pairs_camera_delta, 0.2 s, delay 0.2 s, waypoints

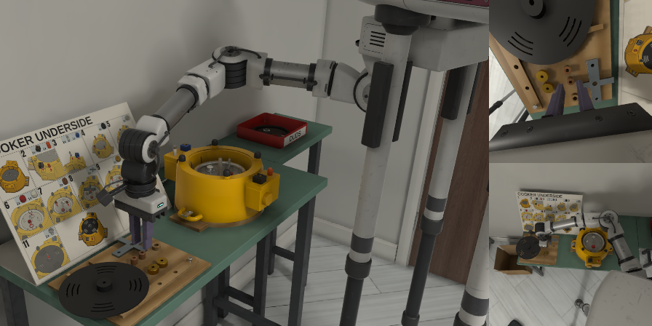R -226 170 1157, -5 92 40, -83 -26 49, 23. Base. Camera 1447, 4 -91 -41

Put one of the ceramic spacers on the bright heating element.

position x=-1 y=+26 z=+11 rotation rx=+0.0 ry=-0.4 rz=-0.5 | base forward=+0 left=+0 turn_left=+0.0
